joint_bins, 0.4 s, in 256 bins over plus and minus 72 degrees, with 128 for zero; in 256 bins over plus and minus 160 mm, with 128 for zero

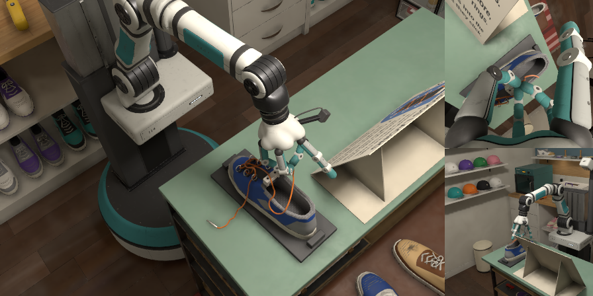R joints -4 16 77 -1 68 94, 684 40 173, 34 0 -94, 1 -100 0, 2, tips 0 -8 134, 97 -31 142, 6 7 134, -7 8 134, -94 -30 142. Torso joints 453. Base. Camera 1087 -420 1114, -48 33 -81, 66 75 -8

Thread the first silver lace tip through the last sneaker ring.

128 121 139 128 120 128 0 128 128 128 128 128 128 128 128 128 128 128 128 128 128 128 128 128 128 128
